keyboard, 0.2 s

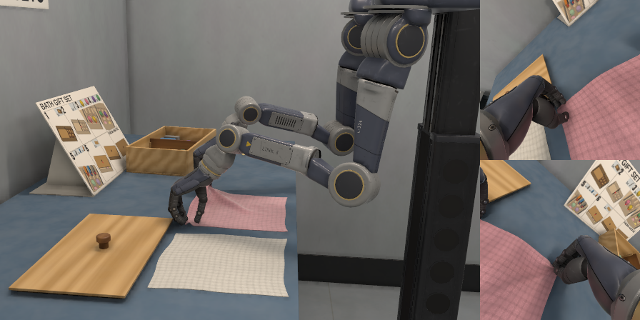R -89 430 1384, -1 100 -5, -100 0 9, 0, tips 14 38 123, 21 47 125, 4 46 125, -13 47 121, -27 49 109. L -120 460 1172, 0 100 1, 100 0 -9, 17, tips 15 -25 125, 21 -56 126, 4 -57 125, -13 -58 122, -28 -60 109. Base. Camera 475, 0 26 97, 100 -2 0

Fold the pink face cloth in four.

L> a2 r1 x9 index 0 4 -1 middle 0 3 0 ring 0 3 0 little 0 3 0
